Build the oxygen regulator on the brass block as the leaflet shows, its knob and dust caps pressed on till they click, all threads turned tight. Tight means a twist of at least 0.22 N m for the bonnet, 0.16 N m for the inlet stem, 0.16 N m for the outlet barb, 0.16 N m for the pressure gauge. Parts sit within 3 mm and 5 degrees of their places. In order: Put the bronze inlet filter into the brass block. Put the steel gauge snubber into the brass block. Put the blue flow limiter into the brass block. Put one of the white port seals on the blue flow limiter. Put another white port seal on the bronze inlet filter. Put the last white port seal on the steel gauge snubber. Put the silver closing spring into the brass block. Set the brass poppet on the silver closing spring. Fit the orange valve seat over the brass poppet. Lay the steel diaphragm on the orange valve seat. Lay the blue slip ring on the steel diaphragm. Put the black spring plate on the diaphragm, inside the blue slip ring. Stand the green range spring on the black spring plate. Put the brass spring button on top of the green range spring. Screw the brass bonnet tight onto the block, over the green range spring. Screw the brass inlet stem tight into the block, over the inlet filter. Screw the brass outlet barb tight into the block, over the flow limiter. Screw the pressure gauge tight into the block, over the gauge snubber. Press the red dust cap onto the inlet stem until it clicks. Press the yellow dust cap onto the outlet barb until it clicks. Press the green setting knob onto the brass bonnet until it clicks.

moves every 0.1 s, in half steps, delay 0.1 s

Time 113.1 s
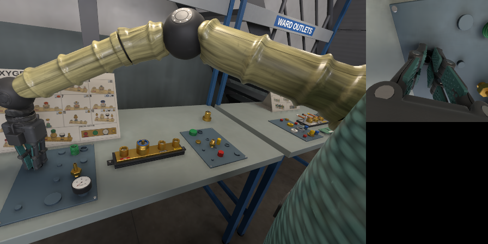C527 R393604358500600500600500506013e502497368

R528450510e528456527
R554446517
R578446527
R596456533e575424559
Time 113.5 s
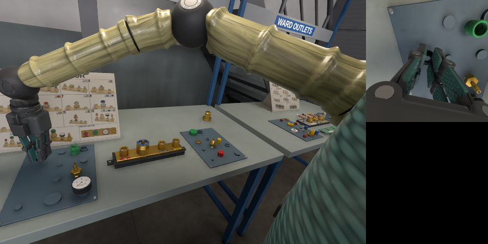C527 R399596360500600501600500506013e507487372

R604464534e580430560
R607470535e581436554
R607474535e581440550
R608478536e582448549
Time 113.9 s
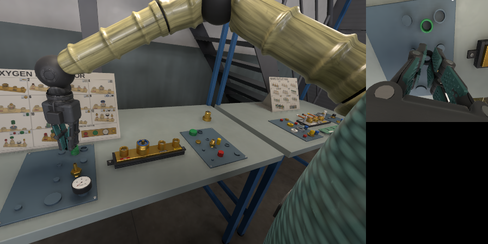C527 R417588366499600501600501506013e524471384

R606482538e585452545
R609486538e584456540
R608486536e586458536
R608486536e588462535
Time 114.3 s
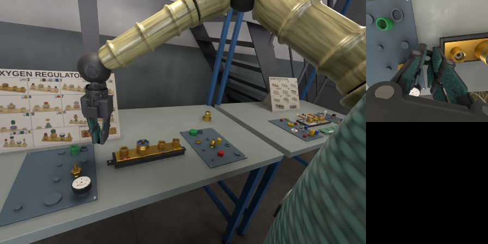C527 R443584375499600500600501506013e542460393

R601490534e583470531
R591494533e577474526
R575498527e564482520
R559498521e552488516
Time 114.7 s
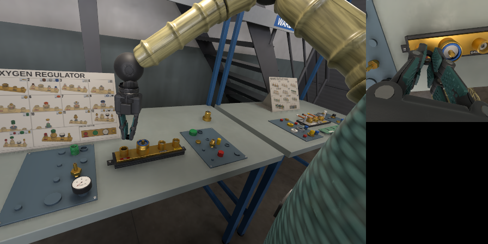C527 R462582381500600500600500506013e560453400

R542502513
R526506507
R511510502
R503508501
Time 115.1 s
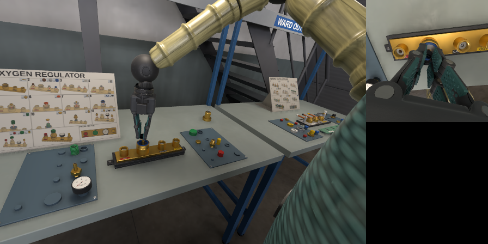C527 R474582385500600500600500506013e568451402

R500504500
hold
R500500500
hold
hold
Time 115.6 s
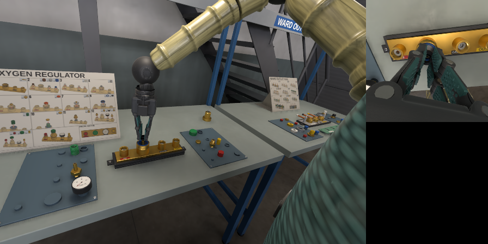C527 R475583386500600500600500506013e567451402

R500508500
R502518499
R500522500
R500522500
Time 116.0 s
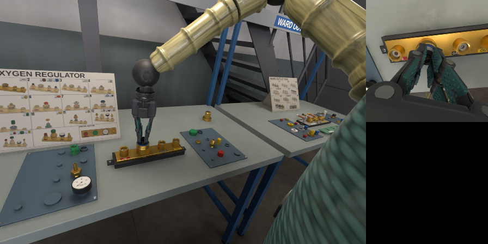C527 R475586386500600500600500506013e567452402

R500516500
R499512498
R499506498
hold
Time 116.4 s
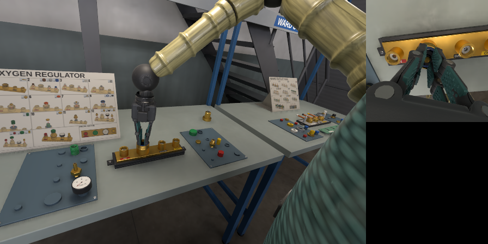C527 R475589386500600500600500506013e565453403

R502502499
Re504506507
R500500500
hold
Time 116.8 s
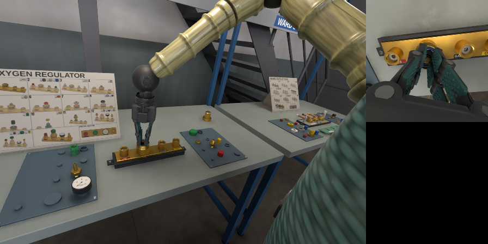C527 R475589386500600500600500506013e565454403

R499500498500498500516
hold
hold
hold
